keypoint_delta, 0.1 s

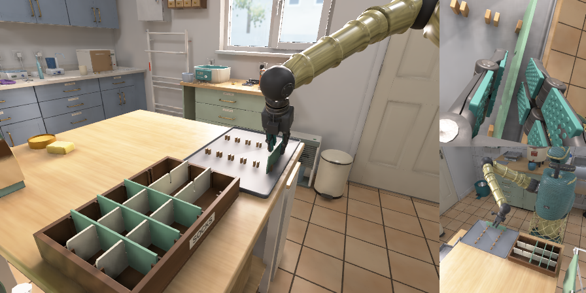R 198 300 701, 22 89 40, 88 0 -47, 24. Camera 1226, 1 41 91, 100 -3 0

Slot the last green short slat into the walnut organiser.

R500500501521501488479501511
